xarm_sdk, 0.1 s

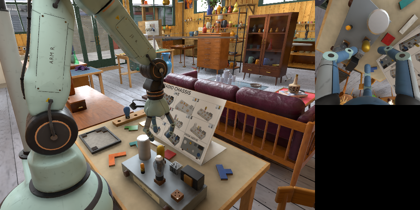R 327 -42 185, 1 -2 -100, 99 16 1, 55, tips 0 -36 146, 31 18 146, -31 18 147. Base. Camera -53 -546 565, 56 74 -38, 78 -62 -5
arm.set_servo_cartesian([326.6, -41.7, 185.4, 179.7, 1.4, 99.4])
arm.set_gripper_position(332)
arm.move_thumb(0.0, -35.9, 146.2)
arm.move_index(31.2, 18.0, 146.2)
arm.move_middle(-30.6, 17.7, 146.8)
base.move(0.0, 0.0, 0.0)

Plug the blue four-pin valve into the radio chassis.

arm.set_servo_cartesian([362.0, 5.6, 196.4, 179.6, 0.9, 112.9])
arm.move_thumb(0.0, -36.6, 146.1)
arm.move_index(31.4, 18.4, 146.1)
arm.move_middle(-30.6, 17.6, 146.8)
base.move(0.0, 0.2, 0.0)
